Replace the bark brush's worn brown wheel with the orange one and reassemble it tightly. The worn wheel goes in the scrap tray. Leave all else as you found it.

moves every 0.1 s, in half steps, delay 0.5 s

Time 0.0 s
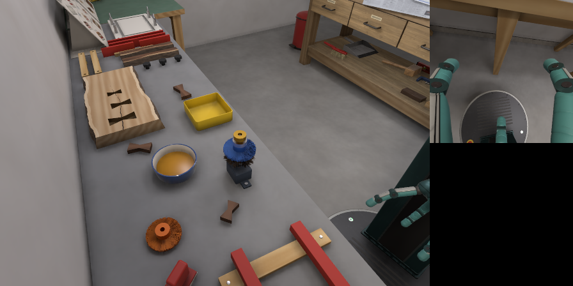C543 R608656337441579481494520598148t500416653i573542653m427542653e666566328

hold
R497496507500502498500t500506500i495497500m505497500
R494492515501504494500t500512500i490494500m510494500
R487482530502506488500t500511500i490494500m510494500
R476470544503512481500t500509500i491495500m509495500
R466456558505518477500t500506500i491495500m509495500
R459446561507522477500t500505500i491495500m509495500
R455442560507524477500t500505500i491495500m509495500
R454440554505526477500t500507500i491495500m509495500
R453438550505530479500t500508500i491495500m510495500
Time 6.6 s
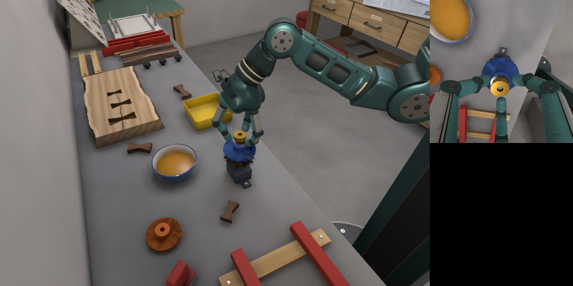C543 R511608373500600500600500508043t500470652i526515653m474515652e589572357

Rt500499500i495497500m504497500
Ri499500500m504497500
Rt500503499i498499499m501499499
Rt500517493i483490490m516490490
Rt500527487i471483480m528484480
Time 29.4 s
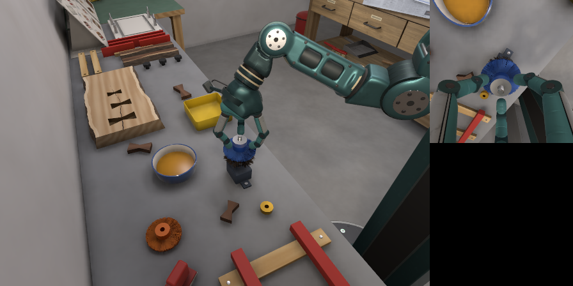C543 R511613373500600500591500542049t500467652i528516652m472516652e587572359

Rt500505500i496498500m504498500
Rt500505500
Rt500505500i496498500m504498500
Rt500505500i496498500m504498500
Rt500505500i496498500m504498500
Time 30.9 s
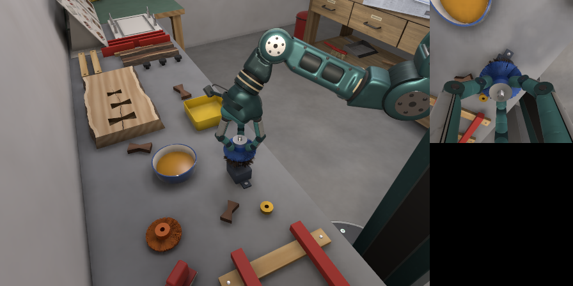C543 R511615373499600500591501542031t500473653i521512653m481511653e588572359

Rt500511496i485491493m512493494
hold
hold
R500486500
R500472500
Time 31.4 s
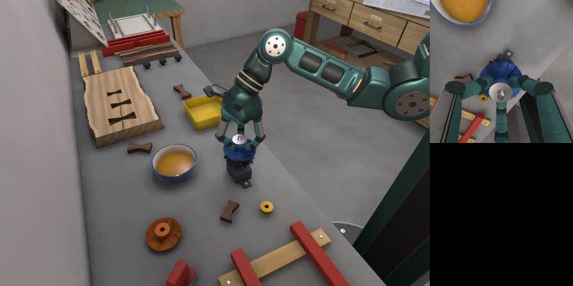C543 R511615373499600500591501542027t500476652i519511652m483510651e588572359

R500454500
R501440502t500512495i484491492m513493494
R501434506t500513494i482490490m515492492
R501438518t500515493i480489489m517491491
R504452550i479489488m517491490
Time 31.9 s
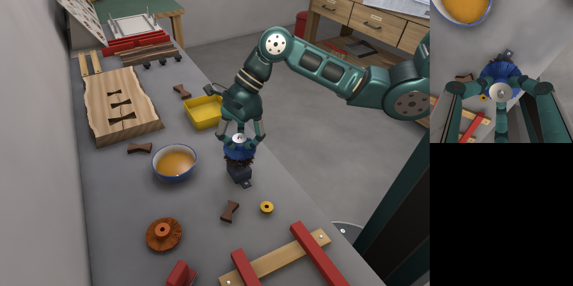C543 R511613373499600500591501542027t500476652i519511652m483510651e588572359

R507476580i479489488m517491490
R508518587i479489488
R506558579
R506584565i478489488m517491491
R506592556t500515493i478489488m517491491
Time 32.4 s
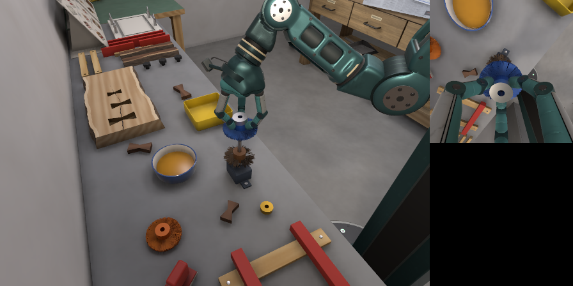C543 R511598376499600500591501542026t500477652i519511652m483510651e583570361

R506594549i478489488m517491491
R503590544i478489488m517491491
R502580529i478489488m517492491
R501570515i478489488m517492491
R502558504i478489488m517492491
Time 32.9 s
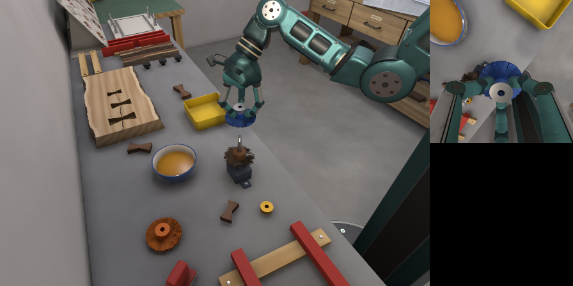C543 R513610397500600499591501542026t500477652i519511652m483510651e582569369

R500548500i478489488m517492491
R500534500i478489488m517492491
R500522500i478489488m517492491
R500510500i478490488m517492491
Ri478490488m517492491
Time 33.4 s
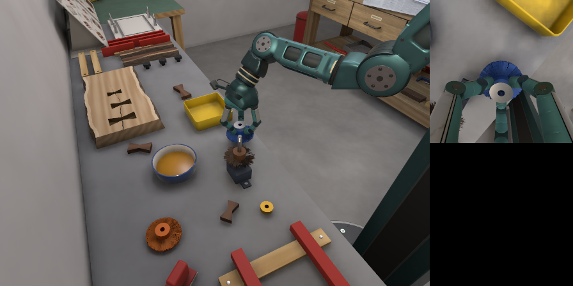C543 R514632405500600499591500542026t500477652i519511652m483510651e582568372

Ri478490488m517492491
Ri478490488m517492491
Rt500512495i483492492m513494494
Rt500504499i494497498m505498499
Rt500499500i501500500m499500500
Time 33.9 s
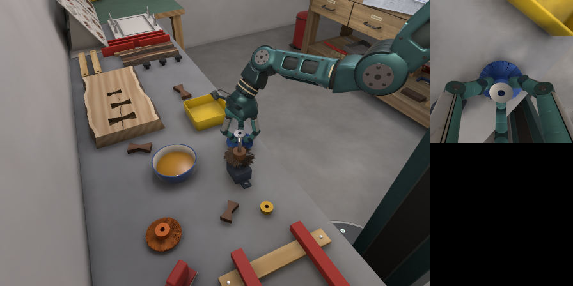C543 R514639405499600500591501542026t500477652i519511652m483510651e581567373

Rt500499500
Rt500498499i501501499m499501499
Rt500498499i501501499m498501499
Rt500494500i506503500m493504500
Rt500493500i507504500m492505500
Rt500496501m493504501
hold
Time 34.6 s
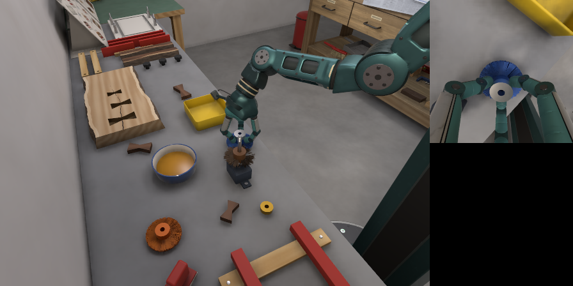C543 R514639405499600500591501542030t500475652i521512653m482511652e581567373

Rm498501501
hold
Rt500499500
hold
hold
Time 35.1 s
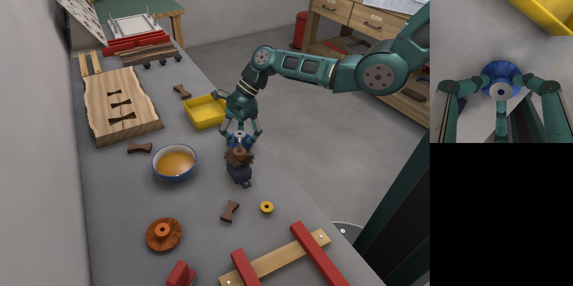C543 R514639405499600500591501542046t500468652i528516652m474515652e581567373

R500488500t500498500i501501500m498501500
R500476500t500499500
R500460500
R501446497
R500436491501500502500
R499432482502500504500
R498424467504500507500
R496416455505500509500
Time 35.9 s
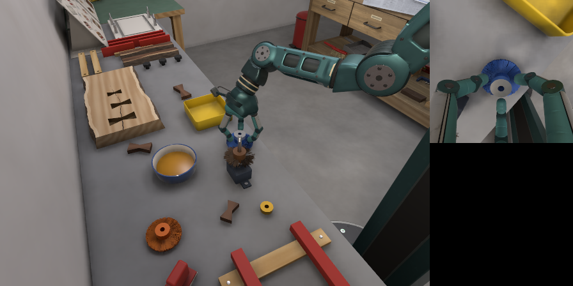C543 R514635405499600500591501542050t500466653i529517652m471517652e582568373

R496414447
R495416441499500503500
R492434431
R492458422496500497500
R492492418495500491500
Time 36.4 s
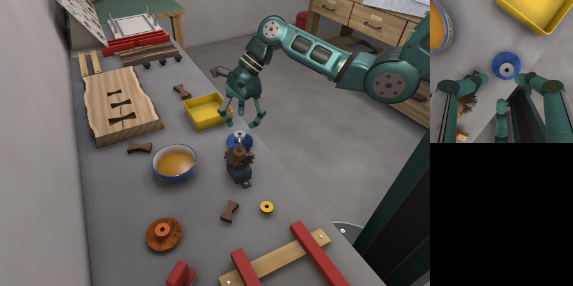C543 R513616400495600502591504542051t500466653i529517652m471517652e585570369

R492524427495500487500
R495546453
R498556480498500496500
R500562496
R501560502t500502500i498499500m502499500
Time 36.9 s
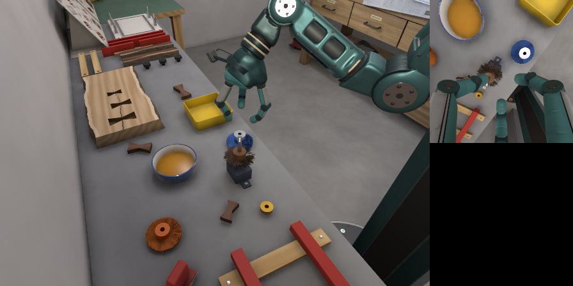C543 R512600380495600502591504542051t500466653i529517652m471517652e585571362

R501554502t500504499i495497499m505497499
R500542500t500501500i499499500m502499500
R500530500t500505499i495497499m506497499
R500520500t500499501i501501501m499501501
R500510500
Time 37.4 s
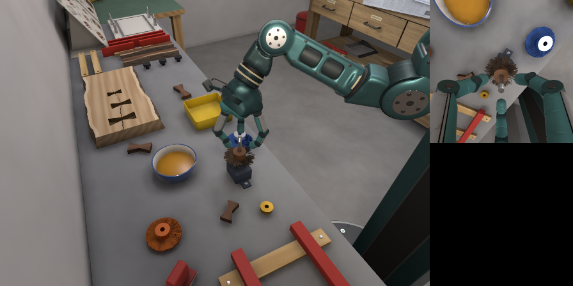C543 R511613373500600500591500542051t500466653i529517652m471517652e587572359

hold
R500500500t500499500
Rt500504500i497498500m503498500
Rt500506500i495497500m505497500
Rt500506500
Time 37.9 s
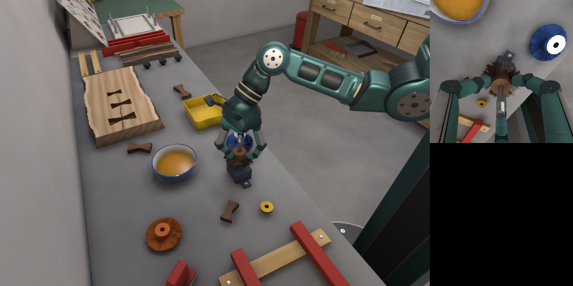C543 R511622373500600500591500542043t500470652i526515652m475515652e589572358

Rt500506500i495497500m505497500
Rt500506500i495497500m505497500
Rt500501500i495497500m505497500
Rt500500499i498499499m505497499
Ri500500499m503498499
Rt500510497i491495496m508495496
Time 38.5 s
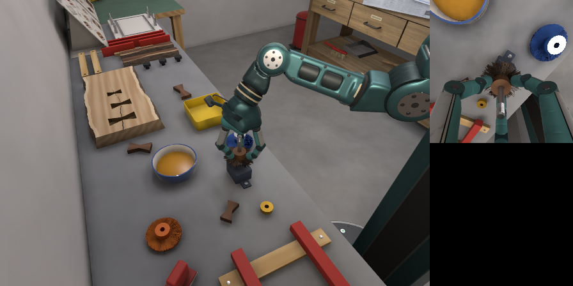C543 R511622373500600500591500542036t500474653i523513653m477513653e589572358

Rt500516494i484491492m514492492
Ri484490492m514492492
Rm514492493
Rt500513495
hold
Ri484490493
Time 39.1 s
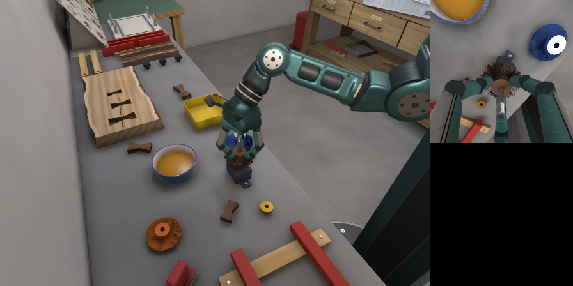C543 R511622373500600500591500542029t500476653i520512652m482510653e589572358

R503498501
R503488501
R500474500t500514494i484490491m515492492
R501456502t500516493i482489490m517490491
R503442501t500513495i485490492m514492493
R500436500i485490492
R501434502t500515494i483489491m516491492
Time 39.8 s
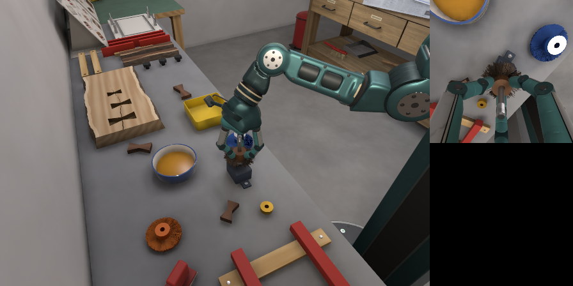C543 R511622373499600500591501542027t500477653i520511653m483510652e589572358

R500434504500502500500t500513494i485490492m514492493
R498440513501504502500i485490492
R491450534503510510500t500515494i483489491m516491492
R483462557504516520500t500513495i485490492m514492493
R479474575506522524500i485490492
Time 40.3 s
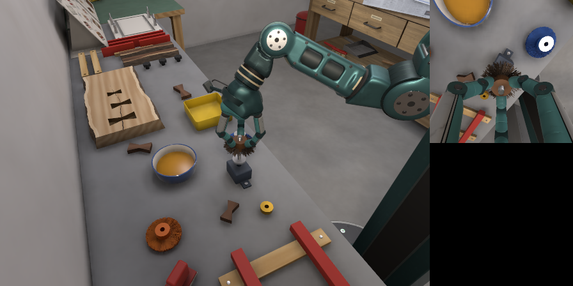C543 R511610373499600500591501542027t500477653i519511653m483510652e587572359

R476484586507526521500i485490492
R473492592506528515500i485490492
R469496597503528510500t500514494i484489491m515492492
R468502600501528506500t500515493i482488490m517491491
R469504601500530504500t500517493i480487489m519490490
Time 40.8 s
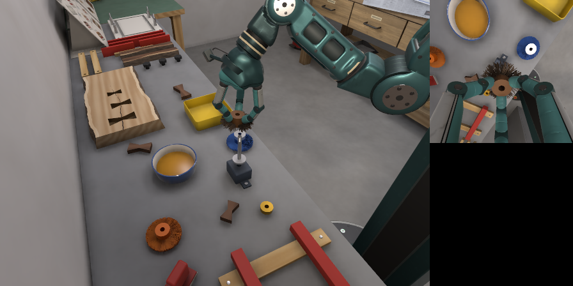C543 R509596380491600502593507535027t500478653i520511653m483510652e584571362

R470506600499530503500t500518492i479486488m520489489
R470508599497530499500i479486488
R471512593492528490500i479486488
R472512586487524484500i479486488m519489489
R474516573486522483500i479486488
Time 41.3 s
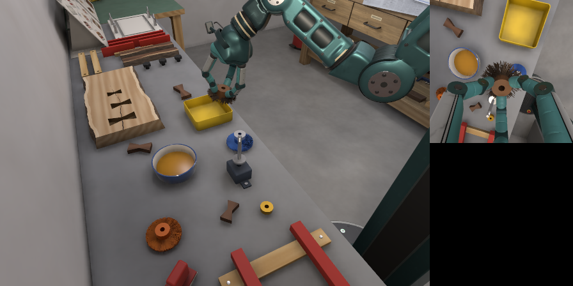C543 R500594408480598510598519509026t500478653i520511652m483510652e578567372

R479518562488518482500i479486488
R486516542491512487500i479486487
R492510523495508491500i479486487
R499506507i479486488
R500500500500500500500i479486488
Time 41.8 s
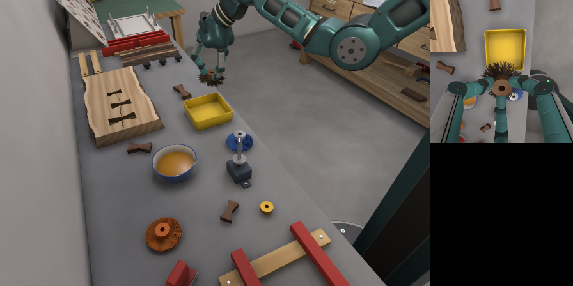C543 R493596431489599507598512485026t500478653i519511652m483510652e567556384

Rt500512495i485489492m514493493
Ri485489492m514493493
R500502500i485489492m514493493
R500510500i485489492m514493493e500510500
R500522500i485489492m514493493e500524500
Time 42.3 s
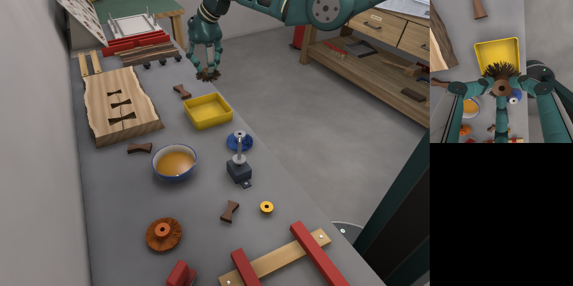C543 R490600442500600500596500473026t500478653i519511652m483510652e558542394

R500536500i485489492m514493493e500538500
R500548500i485489492m514493493e500544500
R500554500i485489492m514493493e500544500
R500550500i485489492m514493493e500544500
R500544500i485489492m514493493e500544500
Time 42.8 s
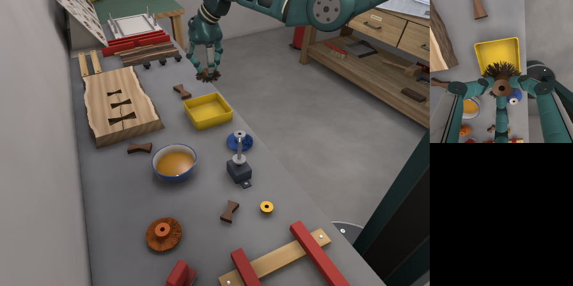C543 R490602442500600500597500474027t500478653i520511652m483510652e558545394

R499540498i485489492m514493493e500544500
R499538498i485489492m514493493e500544500
R500532500i485489492m514493494e500544500
R500518500i485489492m514493494e500530500
Ri485489492m514493493e500510500
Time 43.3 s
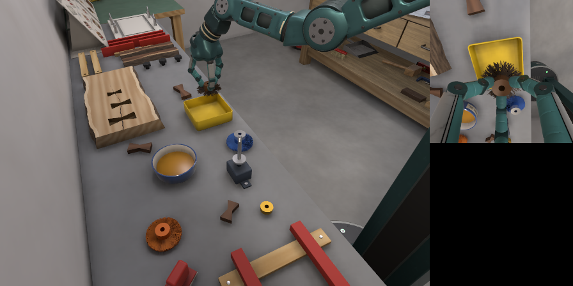C543 R490614442500600500597500474027t500478653i520511652m483510652e558554394

Ri485489492m514493493
Ri485489492m514493493
R502500499i485489492m514493493
Ri485489492m514493493
R498504501500504500500i485488492m514494493
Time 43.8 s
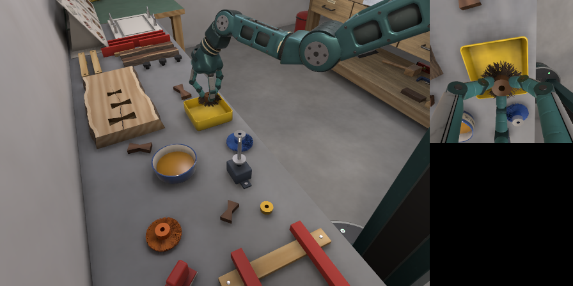C543 R490623441500600500597500474027t500478653i520511652m483510652e558565394

R493512504500506500500i485488492m514494493
R491528505500508500500i485488492m514494493
R493546504500510500500i485488491m514494493
R496554502t501513495i484488491m515493493
R496548502t501515494i482487490m517492491
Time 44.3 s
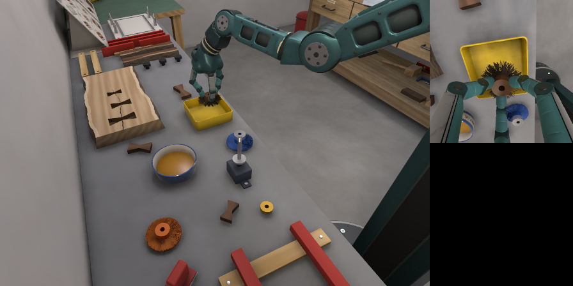C543 R490623441500600500596500474027t500478653i520511652m483510652e558565394

R498538501t501516493i480486489m519491490
R499524498t501517492i479485487m520490489
R500512500t501514494i483487490m516493492
Rt501512495i484488492m514494494
R500500500t501512495i484488491m514494493
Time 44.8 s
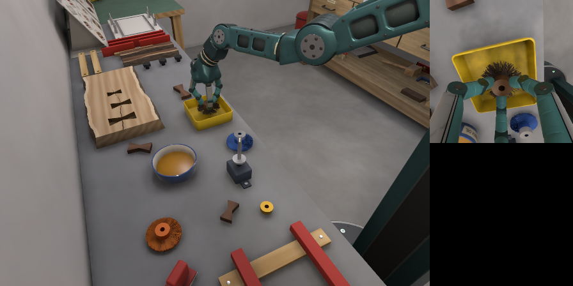C543 R489633442500600500595500467027t500478653i520511652m483510652e555561395

Ri484488491m514494493
Rt501511495i486489492m513495494
Rt500505498i493495497m506498498
Rt500499500i500500501m500500501
Ri501501500m499501500
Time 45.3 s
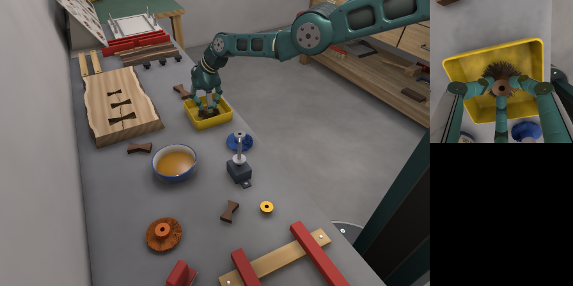C543 R488638443500600500595500467027t500478653i520511653m483510652e553556398

Rt500499500i501501500m499501500
Rt500498500i502501499m498501499
Rt500496499i503502499m497502499
Rt500493500i506503500m493504500
Rt500495500i504502500
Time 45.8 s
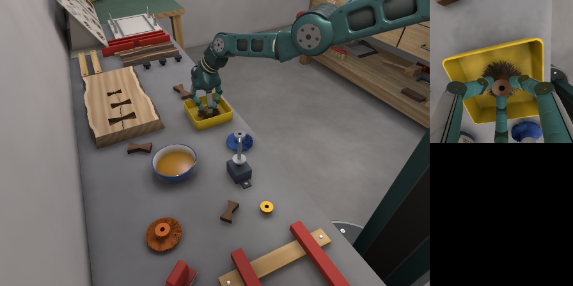C543 R488638442500600500595500467030t500476653i521512653m481511653e553557397

Rt500498500
Rm498501500
hold
hold
R500490500t500496500i503502500m497502500
R499476498t500495500i504502500m496502500
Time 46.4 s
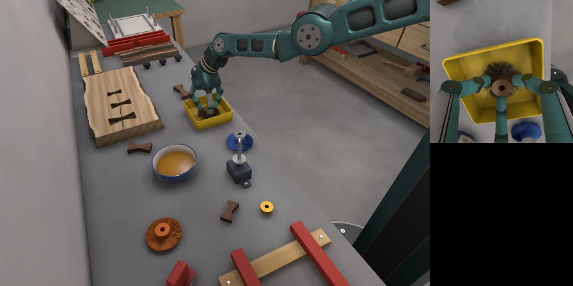C543 R488638442500600500595500467042t500470653i526515653m476514653e553557397

R499458494501500502500t500496500
R498446488505498504500
R494450464508494511500
R489460442511488517500
R488468424514486522500
R485470415516484525500
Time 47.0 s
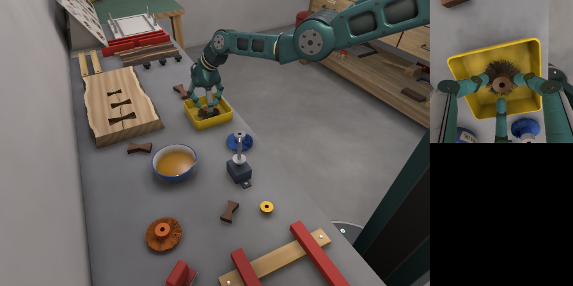C543 R488634442500600500595500468050t500466653i529517653m471517653e554559396

R484478408516482525500
R480486404513480525500
R478494401508480519500
R478496401503478510500
R477498399502478504500
